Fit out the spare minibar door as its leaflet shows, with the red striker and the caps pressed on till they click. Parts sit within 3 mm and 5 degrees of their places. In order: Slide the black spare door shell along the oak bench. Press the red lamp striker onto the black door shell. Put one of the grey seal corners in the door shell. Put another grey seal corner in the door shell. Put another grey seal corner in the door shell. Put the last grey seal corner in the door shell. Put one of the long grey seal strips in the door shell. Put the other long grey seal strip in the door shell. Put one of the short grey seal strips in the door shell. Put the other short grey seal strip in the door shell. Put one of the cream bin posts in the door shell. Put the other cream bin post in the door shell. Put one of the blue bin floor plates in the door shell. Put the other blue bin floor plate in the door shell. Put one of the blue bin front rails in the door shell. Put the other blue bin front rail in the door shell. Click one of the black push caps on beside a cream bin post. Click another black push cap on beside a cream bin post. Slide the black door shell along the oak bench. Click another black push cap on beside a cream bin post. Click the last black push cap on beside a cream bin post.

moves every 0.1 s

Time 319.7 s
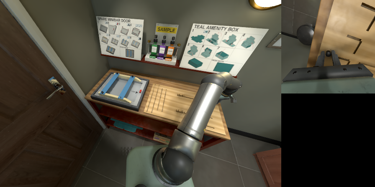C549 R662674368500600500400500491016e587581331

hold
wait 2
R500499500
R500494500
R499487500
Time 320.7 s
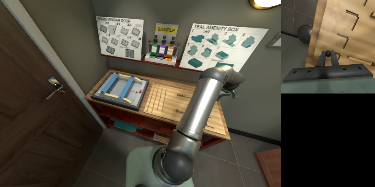C549 R654660368500600500400500491017e580571330

R445477503e455463498
R440484502e454466495
R437490503e455470492
R437492503e456474490
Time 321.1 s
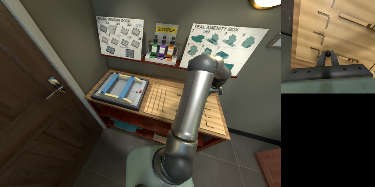C549 R627653369501600500400501491017e560556328

R437495503e458477489
R436497503e460479487
R437498502e462482486
R437499503e464485485
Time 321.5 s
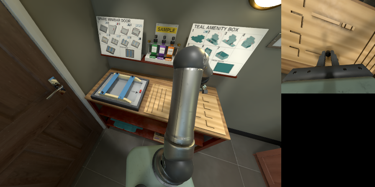C549 R599652370501600500400501491017e541546322

R437500503e466487484
R436500503e468488484
R436500503e470490483
R437500503e471492484
